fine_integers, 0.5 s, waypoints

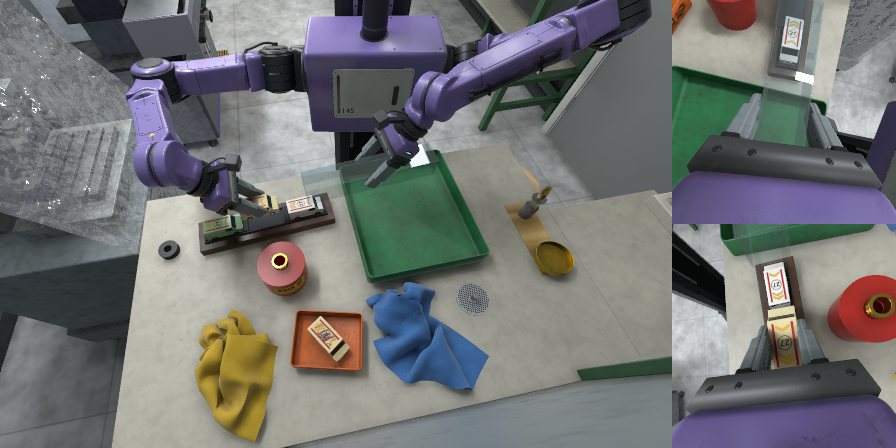R 441 -259 106, -16 57 -81, 96 28 0, 37. L 364 -13 131, 17 -57 -81, -96 -29 0, 62. Base. Camera 822 -58 683, -50 -4 -87, -3 100 -2
44073,-25888,10636,-15603,-20705,-5100,3740,36398,-1332,13062,21523,-15910,7059,6192,0,0,0

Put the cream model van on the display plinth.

43926,-25820,9683,-15407,-20810,-5011,14,36392,-1330,13101,21522,-15909,7063,5200,0,0,-3
